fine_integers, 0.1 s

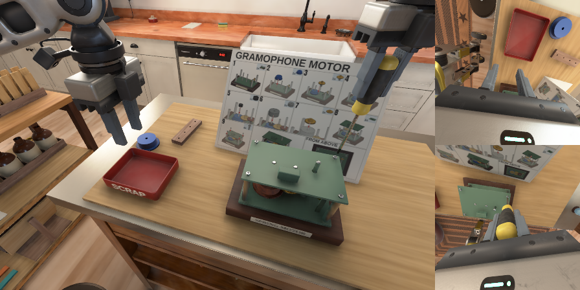R 511 -122 301, 0 0 -100, 38 -92 0, 29. L 360 284 223, 0 0 -100, 100 2 0, 38. Base. Head 18 41. Camera 120 26 456, 72 24 -66, 31 -95 0
51150,-12199,30078,30805,6107,-35,2885,36034,28414,22328,21981,22377,-18,3841,0,0,0,3175,7153

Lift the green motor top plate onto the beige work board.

50422,-12229,30478,31409,-158,-38,1892,36044,28405,22322,21982,22374,-18,3841,-2,1,3,3178,7149
